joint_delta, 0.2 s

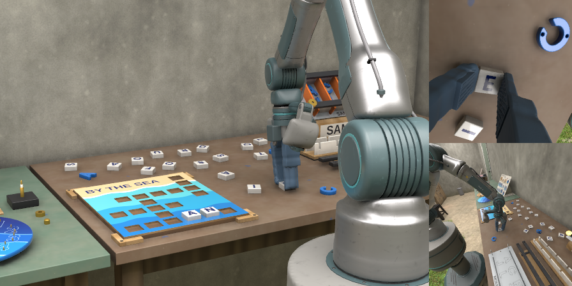R joints 31 37 103 -2 50 -99, 461 -268 17, -16 7 -98, -92 34 18, 28. Torso joints 96. Base. Camera -559 899 528, 71 -65 -26, -68 -74 0

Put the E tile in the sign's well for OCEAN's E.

R500500500500500500472
